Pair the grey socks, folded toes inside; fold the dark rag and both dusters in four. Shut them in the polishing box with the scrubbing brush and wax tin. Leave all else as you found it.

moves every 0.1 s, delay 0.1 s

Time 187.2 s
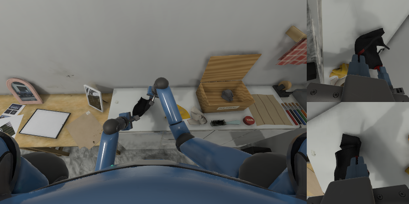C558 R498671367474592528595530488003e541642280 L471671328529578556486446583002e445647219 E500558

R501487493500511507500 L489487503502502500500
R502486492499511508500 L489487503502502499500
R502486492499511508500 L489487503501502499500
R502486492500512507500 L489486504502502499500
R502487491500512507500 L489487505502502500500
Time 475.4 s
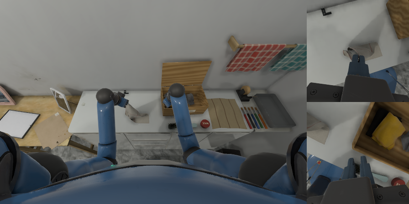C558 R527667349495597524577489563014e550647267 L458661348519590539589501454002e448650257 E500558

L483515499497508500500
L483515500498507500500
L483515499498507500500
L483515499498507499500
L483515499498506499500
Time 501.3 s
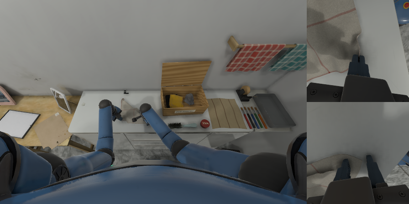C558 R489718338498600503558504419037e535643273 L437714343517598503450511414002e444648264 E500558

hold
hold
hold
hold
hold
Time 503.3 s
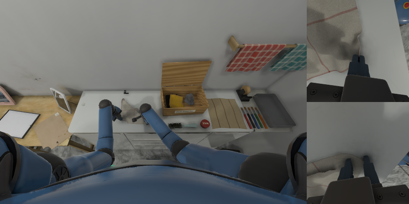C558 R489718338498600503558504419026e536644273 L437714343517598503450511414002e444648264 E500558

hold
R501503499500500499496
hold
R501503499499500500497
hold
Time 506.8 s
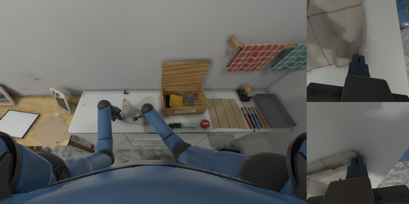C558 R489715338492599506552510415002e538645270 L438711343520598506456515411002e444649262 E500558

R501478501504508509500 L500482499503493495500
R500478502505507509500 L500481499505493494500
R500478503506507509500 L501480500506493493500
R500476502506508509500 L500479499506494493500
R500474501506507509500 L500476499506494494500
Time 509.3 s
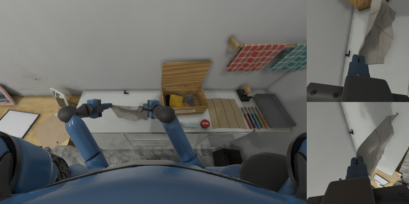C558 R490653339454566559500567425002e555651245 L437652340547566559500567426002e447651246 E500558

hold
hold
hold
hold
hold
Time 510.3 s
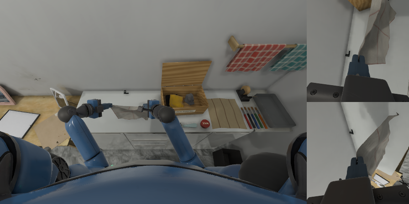C558 R490653339454566559500566425002e555651245 L437652340547566559500567425002e447651246 E500558

hold
hold
hold
hold
hold
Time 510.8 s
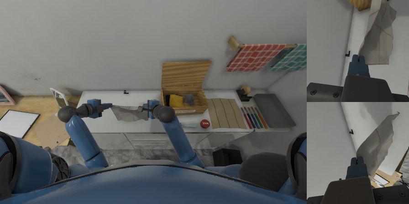C558 R490653339454566559500566425002e555651245 L437652340547566559500567425002e447651246 E500558

hold
hold
hold
hold
hold
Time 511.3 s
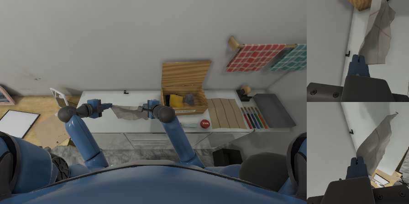C558 R490653339454566559500566425002e555651245 L437652340547566559500567425002e447651246 E500558

hold
hold
hold
hold
hold
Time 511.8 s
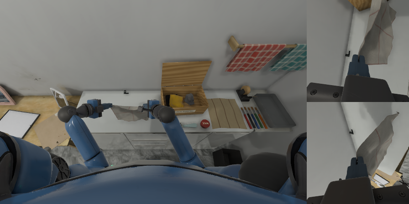C558 R490653339454566559500566425002e555651245 L437652340547566559500567425002e447651246 E500558

hold
hold
hold
hold
hold
R500501497501500500500 L500502497501500500500
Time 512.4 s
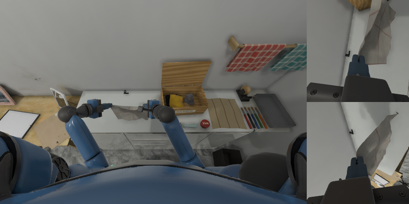C558 R490653339454566559500566425002e555651245 L437652340547566559500567425002e447651246 E500558

R500504494 L499504494
R500508490502500500500 L499508491502500500500
R501511489 L500512490
R501514492 L500515493
R501516497499500500500 L499517497499500500500
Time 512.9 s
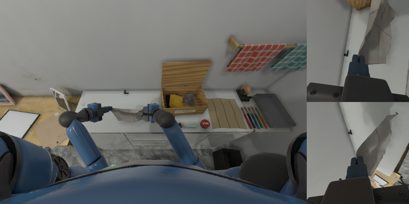C558 R490657335454565561500568427002e559651240 L437657336548564560499568427002e450651241 E500558

R500517503496500500500 L499518503496500501500
R500516508494500501500 L499517508493500501500
R500515512493500500500 L500515512493500500500
R500514513493500500500 L500513513493500500500
R501511513493500500500 L500511514493500500500
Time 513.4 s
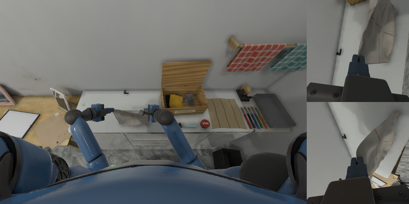C558 R490666339454570554499561421002e558651242 L437666339547570553499561421002e449651243 E500558

R501509514494500500500 L500508514494499500500
R500508515494500500500 L500507515495499500500
R500508516495500500500 L500508516495500500500
R500508516495500500500 L500508516495500500500
R501508516495500500500 L500508516495500500500
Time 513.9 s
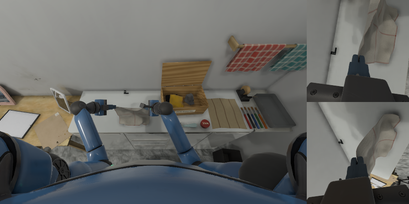C558 R490671347453575546499552415002e552650251 L437671348547576545499552414002e444650252 E500558

R500508515495500500500 L500509515495500500500
R500509515495500500500 L500509514495500501500
R500509515495500500500 L500509514495500501500
R501509514495500500500 L500509515495500500500
R501510514495500500500 L500509515495500500500
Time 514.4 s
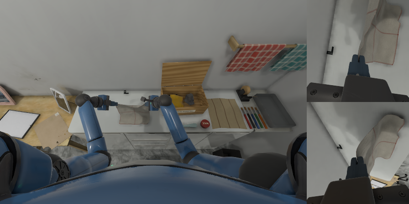C558 R490676356453580538500543410002e549649261 L437676356547580538499543410002e441649262 E500558

R500510515495500500500 L500510514495500500500
R500510515495501500500 L500510514495499500500
R500510514495501500500 L500510514495499500500
R500510513495500500500 L500510514495500500500
R501510513495500500500 L500511514495500500500
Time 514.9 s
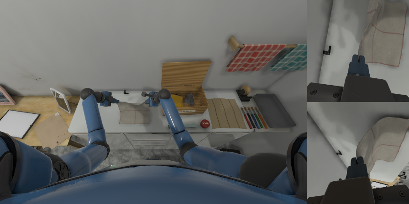C558 R490682364453583531499534406002e546646271 L437682364547583530500534406002e438646272 E500558

R501511514495500500500 L500511514495500501500
R500511514495500500500 L500511513495500501500
R500511513495500500500 L500511513495500500500
R500511512495500500500 L500511512495500500500
R501509509496500500500 L500508509496500500500
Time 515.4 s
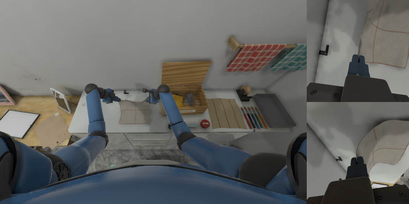C558 R490688371453585522499525403002e543642281 L437688372547586521499525403002e435641282 E500558

R501506506497500500500 L500505506497500500500
L500502503
R500500500
hold
hold
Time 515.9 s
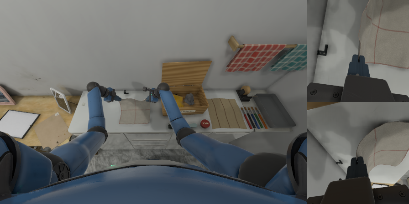C558 R490691373453586519499521402002e543639286 L437691374547586518499521402002e434638287 E500558

hold
hold
L500500500
hold
hold
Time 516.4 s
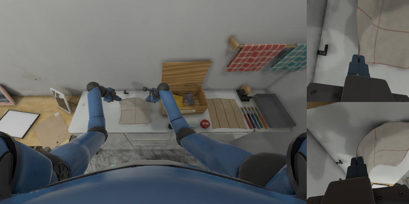C558 R490691373453586519499521402002e543639286 L437691374547586518499521402002e434638287 E500558

hold
R500500502 L500500502
R500500504499500500500 L500501504
R499500507 L500501506499500500500
R499501509499500500500 L499501508
R500502510 L499501509499500500500
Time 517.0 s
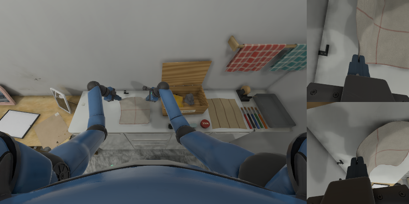C558 R490691376453586518499520402002e542638288 L437691376547586518499520402002e434637289 E500558

R500501510499500500500 L499501510499500500500
R500501509 L499502509
R499500509499500499500 L499501509499500500500
R499501509 L500501509
R499501510499500500500 L500501509499499501500
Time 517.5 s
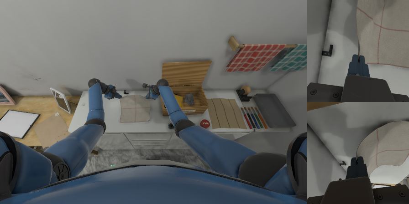C558 R490692381454587517499518402002e541633295 L436692382547587516499519402002e432633296 E500558

R500501507 L500501507
R500500505 L500501505499500500500
hold
hold
hold
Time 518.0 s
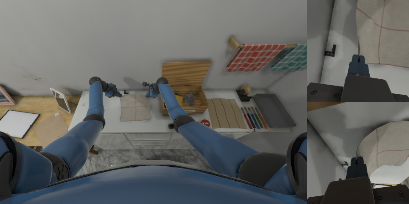C558 R489693384453587516499518402002e540630299 L436693384547587515499517402002e432629300 E500558

hold
R501499498 L500499497501500500500
R501498495502500500500 L500498494502500500500
R501498491504499500500 L501497489503499499500
R502498487506499500500 L501497485504499499500
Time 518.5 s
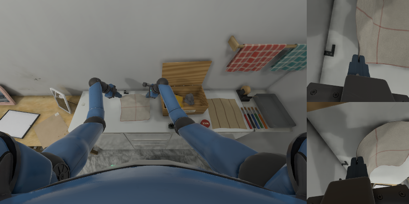C558 R490692382453587518500520402002e540632297 L436692383547587517500520402002e432631297 E500558

R502497486506499500500 L501498483505499499500
R501498486506499500500 L502498483505499499500
R501499487506498500500 L502499484505499500500
R501500487506498500500 L501500484505499500500
R501501486506499499500 L501501485505499499500
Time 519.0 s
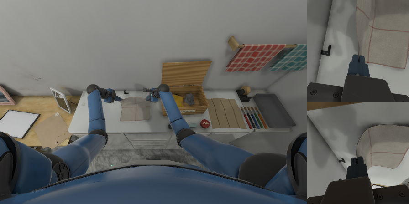C558 R491691376453584526502531405002e543640285 L437691374547584526502529404002e435640284 E500558

R501502486507500499500 L501502485506499499500
R501503486507500500500 L501503484506500500500
R501504485506499500500 L501504484506500500500
R501505486506499500500 L501505486506499499500
R501507487506500500500 L501506486506499499500
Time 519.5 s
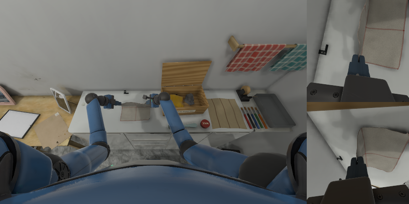C558 R491693368453581536504542409002e546645273 L438693365547580536503539408002e438646271 E500558

R500507487507500500500 L500507486506500500500
R500507487507500500500 L501507486506500500500
R501508487506500499500 L501508486505499500500
R501508487505500499500 L501509487505499501500
R501509488505500500500 L501509488506500501500
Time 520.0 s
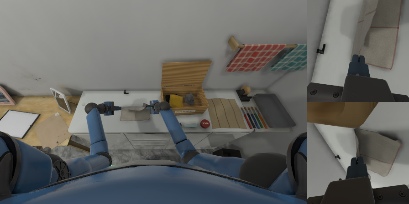C558 R492697361454577545504553415002e549649261 L438697358547576544504548413002e442649259 E500558

R501510489506500500500 L501510488506500500500
R501511489506500499500 L501511488506499500500
R501511489506501499500 L501511489506499501500
R501511489505501500500 L500511489505500501500
R500512489505500500500 L501512489505500501500
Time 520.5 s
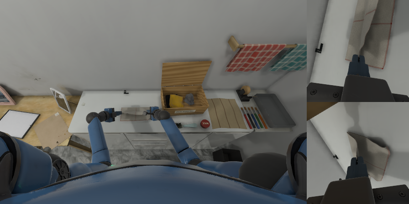C558 R492703354455572553504561421002e552650252 L439703351546571553504558419002e446651250 E500558

R501513490505500499500 L501513490505499501500
R501513490505501499500 L500512491504499500500
R500512490504501499500 L500512491504499500500
R500512490503500500500 L500512490503500501500
R500510492 L500510491
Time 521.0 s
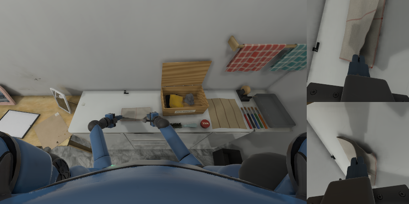C558 R492710349457568560504568426002e555651246 L439710346545567559504564424002e449651243 E500558

R500506495 L500506494
R500503497 L500504497
hold
hold
hold
R500500500500500499511 L500499500500500500511
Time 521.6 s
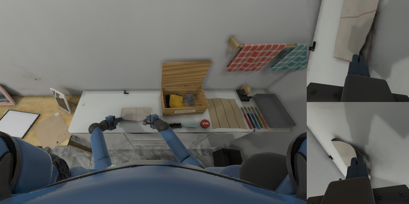C558 R492712347456567560504568427002e556651245 L439713344544567559504565424002e450651242 E500558

hold
hold
hold
hold
hold
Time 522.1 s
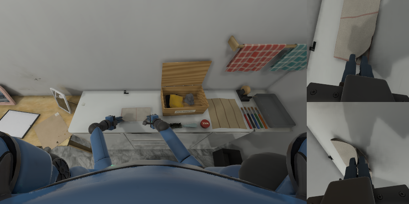C558 R492713347457567560505568427013e556651245 L439712344544567559504565424013e450651242 E500558

hold
hold
R504499497500501501500 L498500497
R507498494 L494499494
R512496492 L490496492
R515492492499500500500 L486492492499499499500
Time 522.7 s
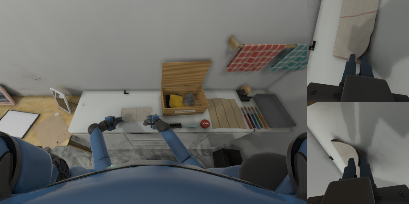C558 R494712345457567560504568427013e557651243 L437712342545567559504565424013e450651241 E500558

R514489494497499499500 L486488494497498500500
R509486497496498497500 L487486496495497500500
R502484499496496493500 L488485497492495500500
R498483501496495490500 L489486499490493500500
R498489501497496493500 L494492500493495500500
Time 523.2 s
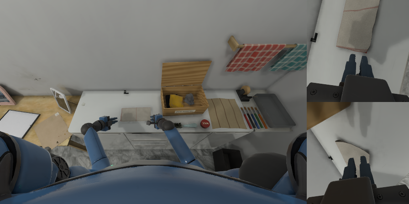C558 R499706343458572555510564424013e558651240 L430706339542571556508559419013e450651241 E500558

L498497500498498500500
hold
hold
hold
R497492501498497496540 L496493499496497501500
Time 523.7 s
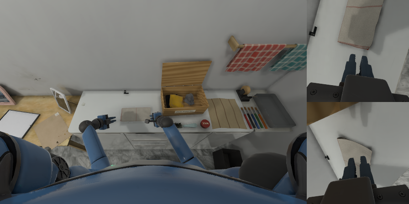C558 R499703343461576552516561423013e557651241 L429704339539575554512554417013e450651242 E500558

R494485503497495491540 L492485499491493501500
R492483504496494489540 L490482499489492501500
R491487504495494489540 L490482499490492500500
R491492505496491490540 L491483499491492500500
R491498504496489490540 L492485499493493500500
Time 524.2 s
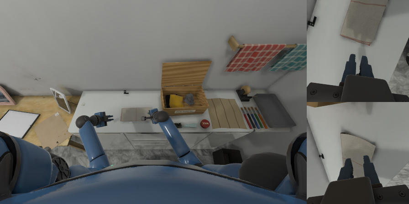C558 R496697344469584544531553421033e553651249 L425697339533582547521542412013e448651244 E500558

R490500504496488491540 L493487499494494500500
R488500505497487491526 L493487499494495500500
R486501506497486491500 L493486499494495500500
R484501506496486492500 L493486499495495500500
R483500506496486492500 L493487499495495501500
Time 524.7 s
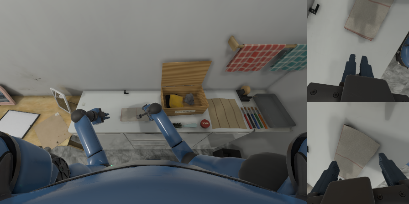C558 R489697347476592532558540429088e546649261 L421689338527588540532531410013e446651248 E500558

R484500507497486491500 L494487499495494501500
R485501507497486491500 L495487499495494500500
R485501506496487492500 L495489499494495500500
R485500505496487492500 L495490499494495500500
R487500505497486492500 L496491499495495500500
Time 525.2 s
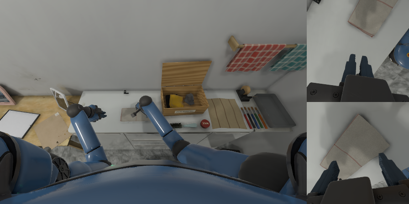C558 R481697351484597520580524445088e535643274 L417682338523592533541522411013e443650252 E500558

R487501505497485493500 L496491500496495500500
R486503504497485495500 L496491500497496500500
R487505504496485496500 L497491499498497500500
R488506504496485496500 L497492500498496500500
R487508504497484496500 L497493500498496500500
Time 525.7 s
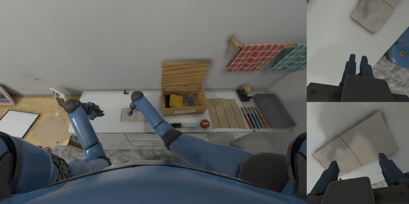C558 R473699353492599510594511469088e526636284 L415677337520594529548516414013e441650256 E500558

R488510504497484496500 L498493500498497500500
R489510503496485496500 L498495500498497500500
R490510503496485496500 L498496500498497500500
R493509502497488497500 L499497500498497500500
R496506501499492498500 L500498500499498500500
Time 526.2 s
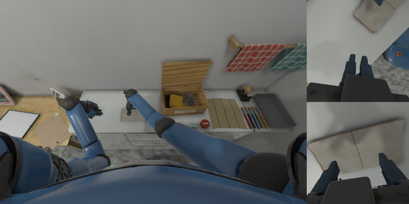C558 R467704355498600501600502498088e516623295 L414674337518595526554513417013e440649258 E500558

R498503500
R500501499500499500500
hold
R500499500
hold
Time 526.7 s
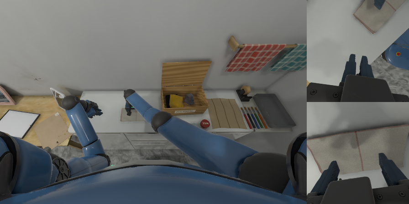C558 R466706356500600500600500505088e512618298 L414674337518595526555512418013e440649259 E500558

hold
R501502499501500500500
R502505499502500500500
R504509498504500500500
R505512498506500501500
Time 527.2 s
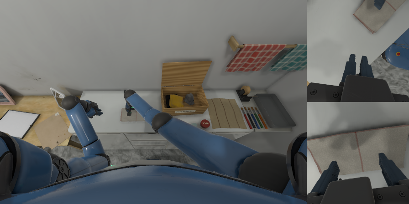C558 R466707356500600502600500505088e513619297 L414674337518595526555512418013e440649258 E500558

R505513498506500501500
R504512498506500500500
R503509499505500500500
R502507499503500500500
R501503500
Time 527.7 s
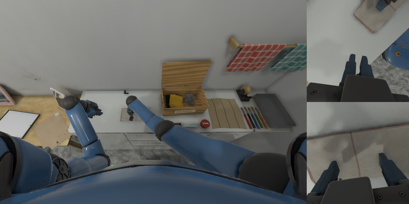C558 R468714355499599512600500505088e517627290 L414674337518595526555512418013e440649259 E500558

hold
hold
R501501500
R501502500
R500503500501500501500
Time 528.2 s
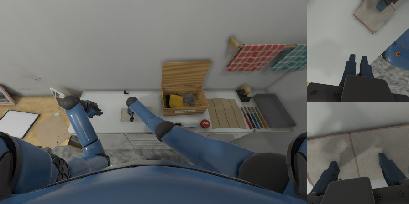C558 R469715355499599513600500505088e517627290 L414674337518595526555512418013e440649259 E500558

R500503499
R501504499
R500504500
R500503500
R500503500
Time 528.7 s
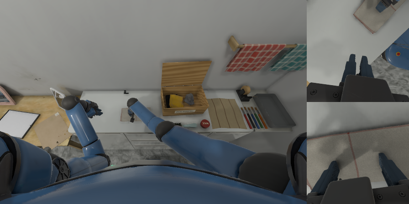C558 R469717355499599514600501505088e517627290 L414674337518595526555512418013e440649259 E500558

R500503500
R500504500
R500500500
hold
hold
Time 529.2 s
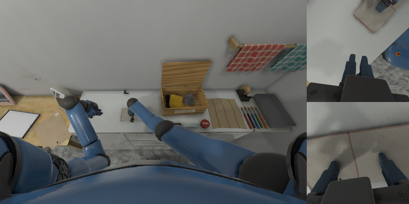C558 R469717355499599514600500505088e516627291 L414674337518595526555512418013e440649259 E500558

hold
hold
hold
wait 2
R500501500
hold
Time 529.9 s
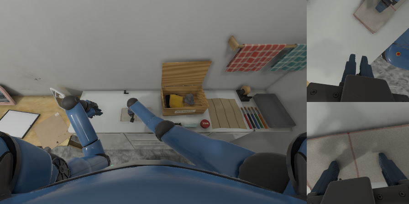C558 R469717355499599514600500505088e517627291 L414674337518595526555512418013e440649259 E500558

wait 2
R501501500500497500500
R502501499500493500500
R504501498500490500500
R505502498500488500500
R505502498500487500500
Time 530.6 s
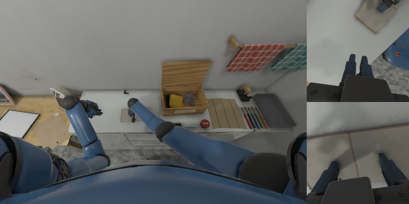C558 R469717354498599514599500514088e518628289 L414674337518595526555512418013e440649259 E500558

R505502498500486500500
R505502497500486500500
R504502497500486500500
R504502498500487500500
R505502498500487500500
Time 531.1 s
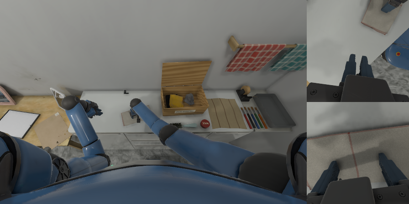C558 R471717353494599513592500539088e522632287 L414674337518595526555512418013e440649259 E500558

R505502498500486500500
R505502497500486500500
R505502497500487500500
R505502498500487499500
R505503498500486499500
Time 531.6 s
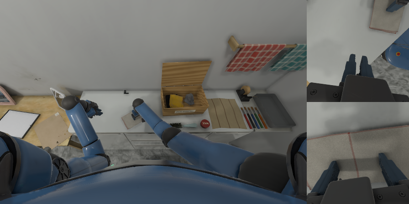C558 R473717352491599512580500560088e525634285 L414674337518595526555512418013e440649259 E500558

R505502497499486500500
R506502497499486500500
R505503497500486500500
R505502497500487500500
R505502497500487500500
